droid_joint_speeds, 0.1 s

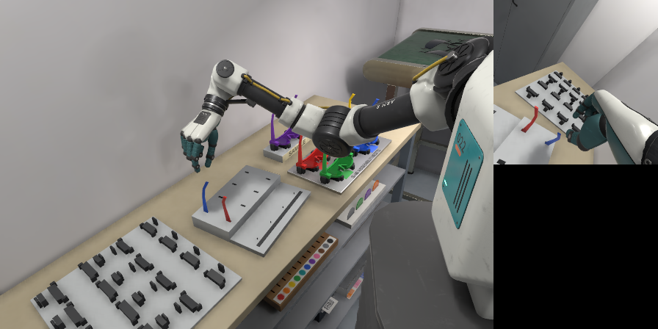R joints 39 33 79 78 -98 -59, 545 -305 196, 9 22 -97, 36 90 24, 13, tips 15 27 124, 15 67 126, 6 44 74, -10 40 66, -21 39 60. Torso joints 433. Base. Camera 230 386 697, 23 -79 -56, -97 -22 -9

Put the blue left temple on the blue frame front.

[0.04, -0.05, -0.05, -0.07, -0.02, -0.01, 0.86, 0.000, 0.000, 0.000, 0.000, 0.000, 0.000, 0.000, 0.000, 0.000, 0.000, 0.000, 0.000, 0.000, 0.000, 0.000, 0.000, -0.002, -0.006, 0.00]
